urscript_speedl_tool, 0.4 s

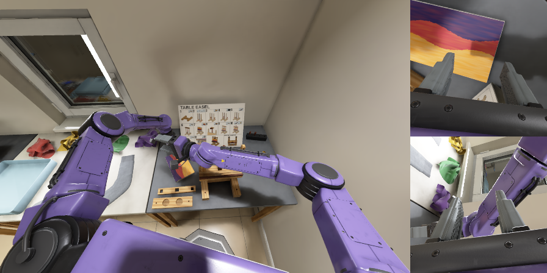R -181 456 347, -89 20 41, -15 -98 15, 50. L -204 716 489, 11 97 -20, -48 23 85, 70. Base. Camera 788, 0 77 64, 100 0 0

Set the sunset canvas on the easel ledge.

speedl(in_tool([-0.020, -0.279, 0.038, 0.86, -0.51, 0.39]), a=5) # right
rq_move(119) # right
speedl(in_tool([0.000, 0.000, 0.000, 0.00, 0.00, 0.00]), a=5) # left
rq_move(66) # left
set_base([0.000, 0.000, 0.000])
